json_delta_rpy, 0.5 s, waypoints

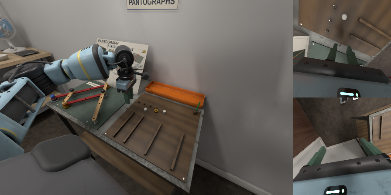R 384 -198 228, 0 0 -100, 0 100 0, 110. L 502 354 70, -1 0 -100, -95 -31 1, 30. Base. Head 34 39. Camera 210 48 414, 64 44 -63, 56 -83 0

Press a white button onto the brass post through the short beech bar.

{"right": {"position": {"x": 0.1, "y": -0.1, "z": 0.0}}, "left": {"position": {"x": 35.6, "y": -72.4, "z": -25.7}, "rotation": {"roll": -0.1, "pitch": 0.1, "yaw": 2.7}}, "base": {"forward": 0.1, "left": -0.2, "turn_left": 0.0}}
